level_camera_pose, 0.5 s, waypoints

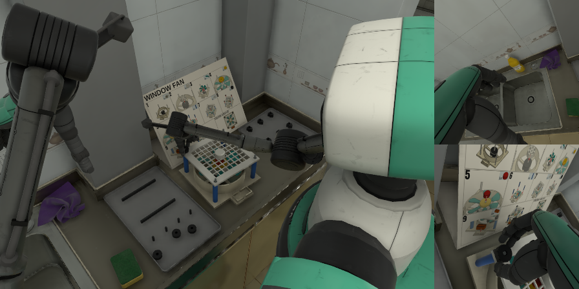R -113 811 842, -1 100 0, 18 0 98, 30, tips 13 23 125, 24 68 125, 7 69 126, -10 43 56, -22 41 51. L -229 332 339, 0 100 0, 87 0 -49, 96, tips 15 12 123, 21 -106 124, 4 -106 125, -13 -107 122, -28 -104 102. Base. Camera 1719, 0 69 73, 100 -1 0
R472703461499600500518500598030t500500500i500500500m500500500r500500500l500500500 L443583335500600500587500451096t500500500i500500500m500500500r500500500l500500500 B500500500

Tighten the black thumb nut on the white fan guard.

R472703460498600500497500600030t502502500i499501500r500498509l501498507
